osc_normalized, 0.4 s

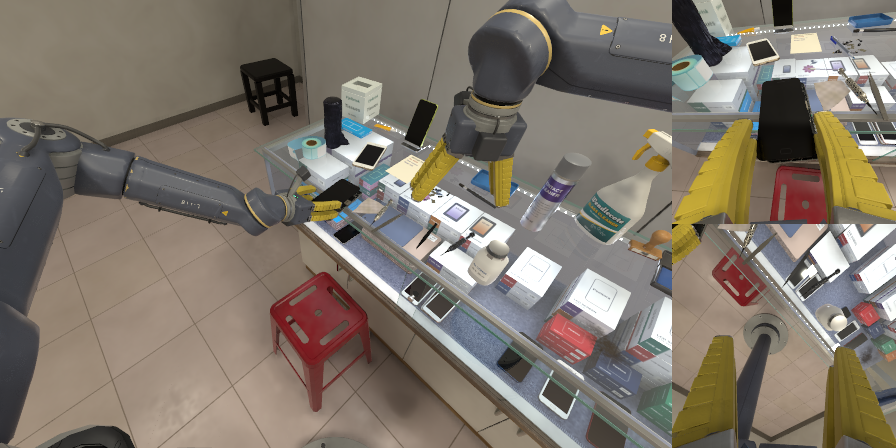R 507 -146 1142, 0 0 -100, 4 -100 0, 110. L 693 127 930, 74 -49 -47, -55 -83 0, 74. Camera 99 11 1485, 68 9 -73, 14 -99 0

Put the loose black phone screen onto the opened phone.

[0.000, 0.000, 0.000, 0.000, 0.000, 0.000, -1.00, -0.028, -0.032, -0.041, 0.000, 0.000, 0.000, -0.27]
